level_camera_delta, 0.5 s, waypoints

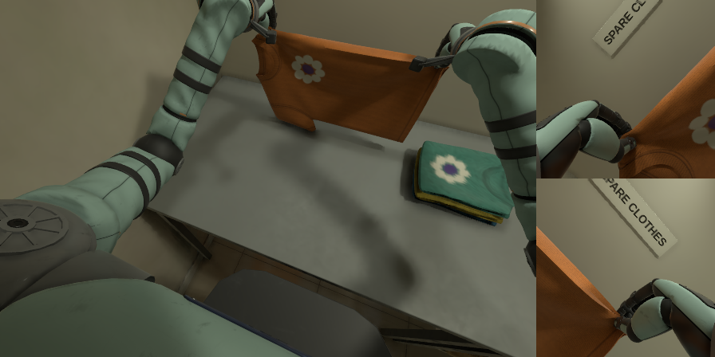R 338 300 456, 16 90 41, 34 -44 83, 0, tips 14 36 102, 17 48 105, 5 48 105. L -8 300 597, 16 90 41, -34 44 -83, 0, tips 13 -38 102, 18 -49 105, 4 -47 104. Base. Head 22 53. Camera 589, -3 85 53, 100 4 0

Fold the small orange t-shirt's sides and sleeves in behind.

R486529467t504529482i499477488m500488494 L486529467t505472482i498522489m500509495 B500500500
